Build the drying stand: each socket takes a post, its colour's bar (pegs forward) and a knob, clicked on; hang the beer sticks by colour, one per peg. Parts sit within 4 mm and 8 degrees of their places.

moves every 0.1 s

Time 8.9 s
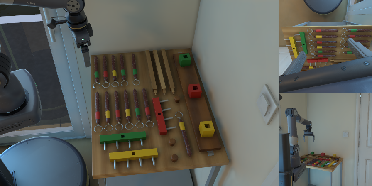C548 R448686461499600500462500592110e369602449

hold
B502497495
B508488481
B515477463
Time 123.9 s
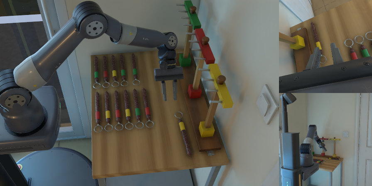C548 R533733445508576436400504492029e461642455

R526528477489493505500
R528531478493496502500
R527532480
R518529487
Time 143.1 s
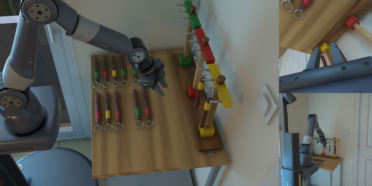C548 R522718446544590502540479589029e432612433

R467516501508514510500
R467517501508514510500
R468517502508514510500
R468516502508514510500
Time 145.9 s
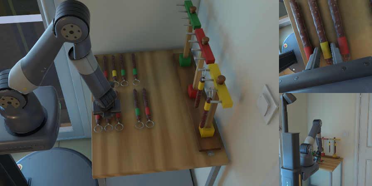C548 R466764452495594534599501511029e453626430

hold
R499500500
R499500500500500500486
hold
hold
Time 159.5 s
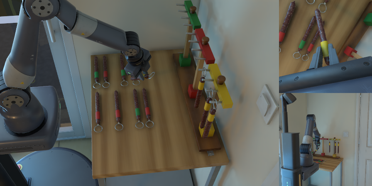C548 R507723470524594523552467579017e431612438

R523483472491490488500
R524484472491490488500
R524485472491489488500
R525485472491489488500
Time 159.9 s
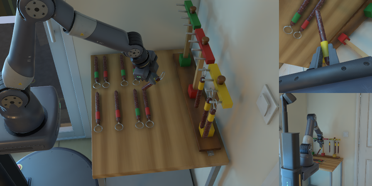C548 R517716458538591516532471590017e430611434

R524486472491490488500
R524486471491490488500
R525486472491490488500
R526487472490490488500
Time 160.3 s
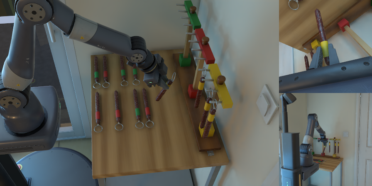C548 R529710446552585511513480597017e430611431

R526488472490490488500
R526489473491490488500
R528489475491489488500
R528490478491490489500
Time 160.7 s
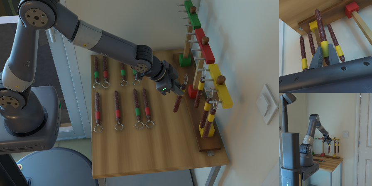C548 R541706434564576509495493600017e433612427

R526492486493492491500
R523495494495495494500
R514498499498497497500
hold
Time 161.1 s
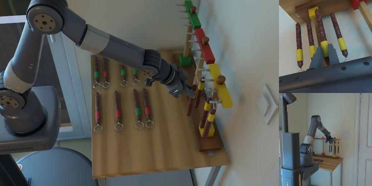C548 R549704432569572509487500599017e438615426

R499499499500500499500
hold
hold
R509499501500501500500
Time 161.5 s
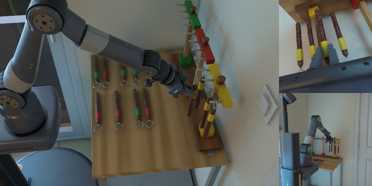C548 R550704432570571509488500599017e438615426

R519500502
R523504503
R522506503
R515507502
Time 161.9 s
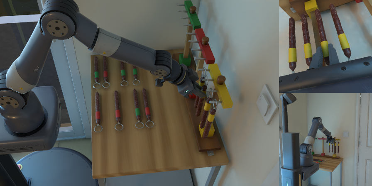C548 R559706433569571508488500599017e445620426

R506507500501500500512
R500504499
R499500499
R499499500
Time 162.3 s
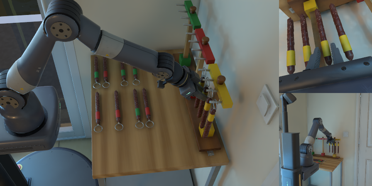C548 R560708433569571509488499599029e448621426

hold
hold
R489490498501503502500
R478482497503506504500
R473485499505510506500
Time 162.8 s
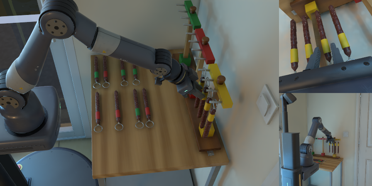C548 R556704433568573507493497600029e443618426

R474494501507513509500
R477504504508514510500
R478511506508514510500
R480516508507514510500
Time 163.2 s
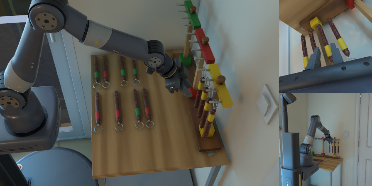C548 R546705434558581503514486598029e438615428

R481517508508514510500
R482518508508514510500
R482519509508514510500
R482519509508514510500
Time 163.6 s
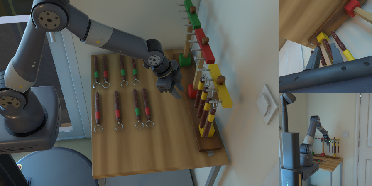C548 R538713438546589502538479590029e440616430

R483519508508513510500
R483519509508513510500
R484519510508514510500
R483519510508514510500
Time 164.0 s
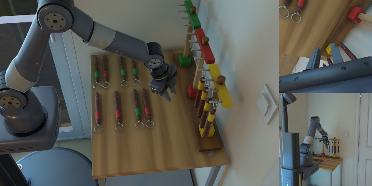C548 R531722443532595504559476577029e443618431

R484518509508514510500
R484518509508514510500
R484518509507513510500
R483518509507513510500
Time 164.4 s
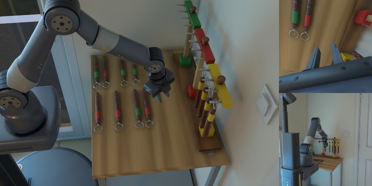C548 R524730447519598510577479560029e446621432

R483519510508514510500
R484518510508514510500
R484518510508514510500
R485518509508514509500
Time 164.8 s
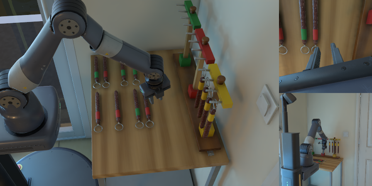C548 R517739452507598519591486540029e451624433

R485519509508514510500
R485519509508514510500
R487520509508513510500
R491520506506511508500
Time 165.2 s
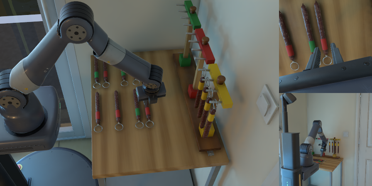C548 R511748456498595530598497519029e456629432

R495519503505508505500
R497511501503504502500
hold
hold
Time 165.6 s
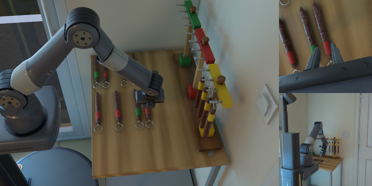C548 R510753457496594534599501511029e459632432

hold
R499510499
R499520499
R500521499
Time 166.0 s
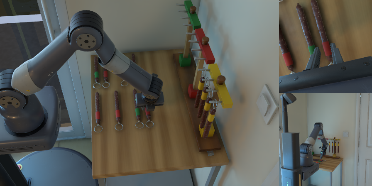C548 R510759457495594534599501511029e461635432

R500517499
R499514500
R499509500
R499504500
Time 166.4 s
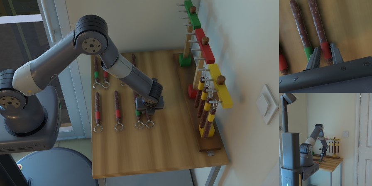C548 R510764457496594534599501511029e464639432

R499501499
hold
R499499499500500500486
hold
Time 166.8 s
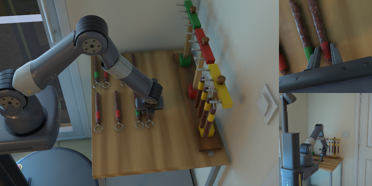C548 R510764457495594534599501511022e465639432

hold
hold
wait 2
R500488500498497497500
R501478500495494494500
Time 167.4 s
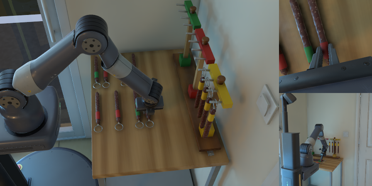C548 R510763457496594533599499513017e463638432

R503476500493492492500
R505480500492491490500
R506482501491490488500
R507482502491490488500
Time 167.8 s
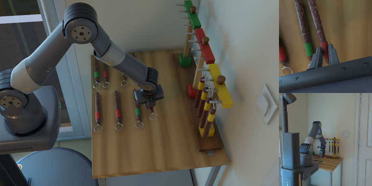C548 R512754457507597522595487527017e456630436

R508482503491489488500
R509482503491489488500
R508482502491490489500
R508482503491490489500
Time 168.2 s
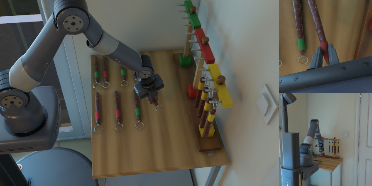C548 R516746458521597510587476544017e450625439

R509482504491490488500
R509482503491490488500
R509482503491490489500
R509482504491490489500
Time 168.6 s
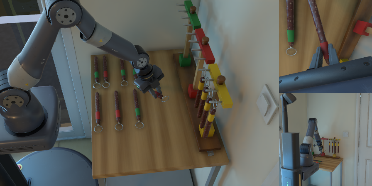C548 R520739460537593501573470561017e445621442

R509481504491490488500
R509481504491490488500
R509481504491489488500
R509482504491489489500
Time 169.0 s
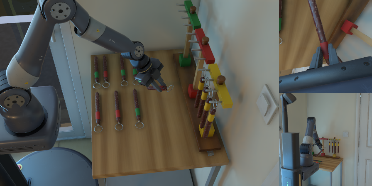C548 R525731462554584496557468576017e440618444

R509481504491490488500
R509481504491490488500
R509480505490489488500
R509481505491490488500
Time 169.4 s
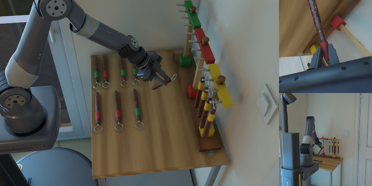C548 R529723464568573494538471588017e437617445

R509480505491490488500
R509480505491490488500
R510480506491489488500
R510481506491489488500
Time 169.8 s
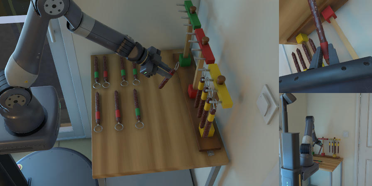C548 R534714467581559497519478596017e436616445

R510481506490489488500
R511481506490489488500
R513483505491490488500
R514486505492490489500
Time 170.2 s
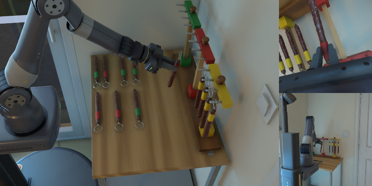C548 R539707470590544503501491600017e436616445

R516490505493491491500
R517494504494493493500
R510498501497497496500
R503498500499499498500
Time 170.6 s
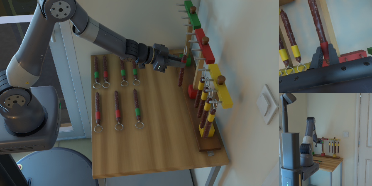C548 R545704472593535509490500600017e440619445

hold
R499499499
hold
hold
R509500500
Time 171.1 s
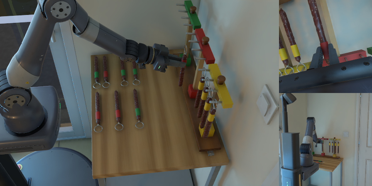C548 R546704472593534509490500599017e440619445

R519502501501500500500
R523505501
R522506501
R514507501
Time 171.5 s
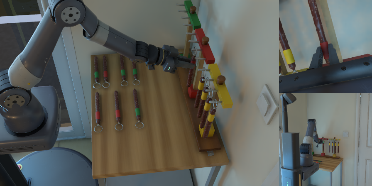C548 R556707472593534510490500599017e446624446

R506507501500500500512
hold
hold
R499499499
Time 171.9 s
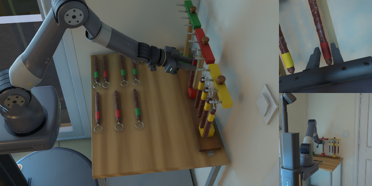C548 R557708473593535510490500599029e448625447

hold
hold
hold
R485495498502501503500
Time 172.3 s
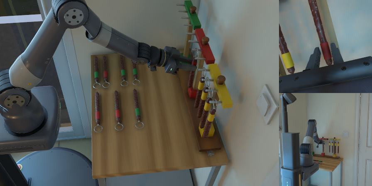C548 R556708473593535509490499600029e449626447

R471492497504503506500
R466494499507506509500
R469501501510508512500
R470506504511508513500
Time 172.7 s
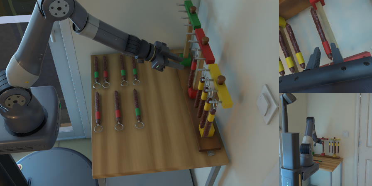C548 R542707473588548506500486599029e439618446

R470509507510508513500
R471511509510509514500
R472512509510509514500
R472513510511508514500
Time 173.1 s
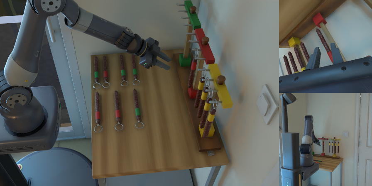C548 R530712477577564504517474595029e433615447

R472513510511508513500
R472514511511509513500
R472515511510509514500
R472514511510508514500
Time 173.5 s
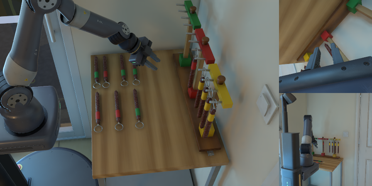C548 R518719483563577506535464587029e430614448

R472514511511508514500
R472514512511509514500
R473514512511509514500
R473513512511508513500
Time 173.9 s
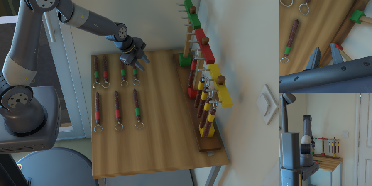C548 R506725488548587512554460574029e428613449

R473513512511508513500
R473513513511508514500
R472513513511508514500
R472513513510508514500
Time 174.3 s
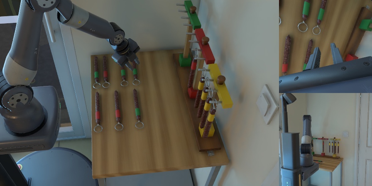C548 R494731494532592522570462561029e428613450

R473512513510508514500
R473512513511509514500
R473512513511509513500
R473512513511508513500
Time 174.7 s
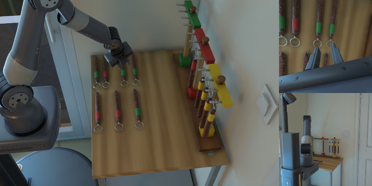C548 R482736501517593534584469545029e430615451

R474512513511508514500
R474511513511508514500
R474511513510508513500
R474511513510508513500
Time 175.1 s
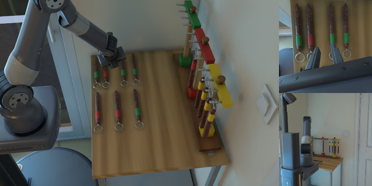C548 R471742507503588547594481530029e433617454

R475512513511508513500
R475514513511509514500
R477514512511508513500
R483517509509507511500
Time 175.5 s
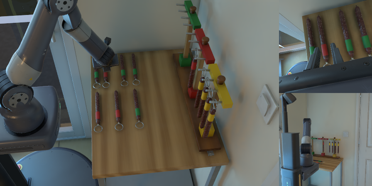C548 R461748513493580560599496516029e438622458

R490518505506505508500
R496511502504503504500
R499502500
R499499499500500500500
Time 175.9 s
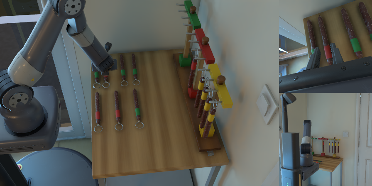C548 R459752514492576564599501512029e443627461

hold
hold
R500510499
R499520498
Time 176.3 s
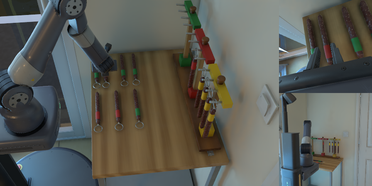C548 R459755514491577564599501512029e444628462

R499522498
R500517499
R500513499
R500509499
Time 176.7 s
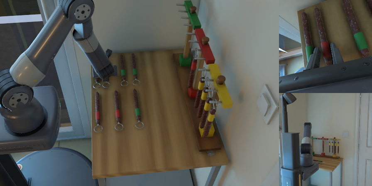C548 R459763514491577564599501512029e449635465

R499504499
hold
hold
R500499499500500500486
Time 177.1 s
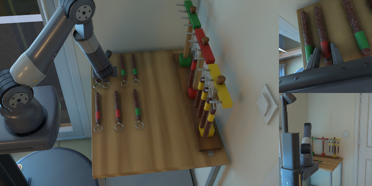C548 R459763514492577564599501512029e449636466

hold
hold
hold
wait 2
R502487498498498497500
